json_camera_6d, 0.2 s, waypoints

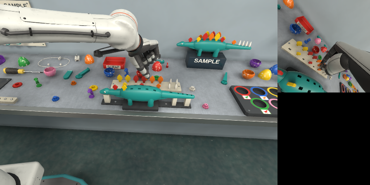R 36 -83 701, 34 69 63, 12 -70 70, 0, tips 21 58 176, 23 76 178, 9 61 94, -14 58 84, -30 58 76. Base. Camera 491, 1 -76 -65
{"arm": {"position": [0.036, -0.083, 0.701], "rotation": [-0.932, 0.163, 0.323, 0.120, -0.702, 0.702], "gripper": 0.000, "thumb": [0.021, 0.058, 0.176], "index": [0.023, 0.076, 0.178], "middle": [0.009, 0.061, 0.094], "ring": [-0.014, 0.058, 0.084], "little": [-0.030, 0.058, 0.076]}, "base": [0.000, 0.000, 0.000]}

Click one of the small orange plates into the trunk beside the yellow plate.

{"arm": {"position": [0.002, -0.092, 0.669], "rotation": [-0.933, 0.162, 0.321, 0.121, -0.700, 0.704], "gripper": 0.000, "thumb": [0.028, 0.102, 0.152], "index": [0.032, 0.034, 0.152], "middle": [0.009, 0.061, 0.092], "ring": [-0.014, 0.059, 0.081], "little": [-0.030, 0.059, 0.074]}, "base": [0.000, 0.000, 0.000]}
